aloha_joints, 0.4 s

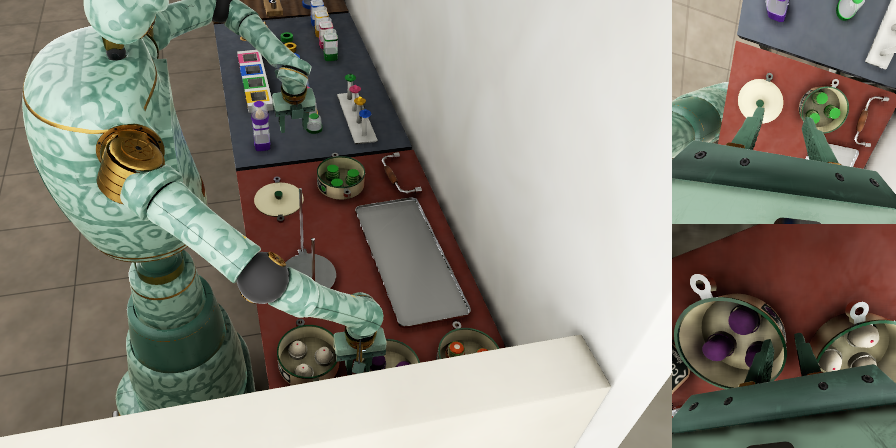R joints 66 46 -114 62 -99 51 -82, 439 -417 841, 0 0 -100, -100 6 0, 30. L joints 83 49 -104 106 -138 100 -57, 417 281 1031, 0 21 -98, 100 4 1, 54. Torso joints 487. Base. Camera 191 -1189 2134, 17 68 -71, 98 -22 2
[1.454, 0.856, -1.808, 1.854, -2.411, 1.742, -0.998, 0.49, 1.154, 0.810, -1.994, 1.074, -1.736, 0.892, -1.438, 0.28, 0.487, 0.000, 0.000, 0.000]

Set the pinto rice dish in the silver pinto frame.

[1.454, 0.856, -1.808, 1.854, -2.411, 1.742, -0.998, 0.49, 1.081, 0.755, -1.964, 0.964, -1.692, 0.849, -1.493, 0.28, 0.487, 0.000, 0.000, 0.000]
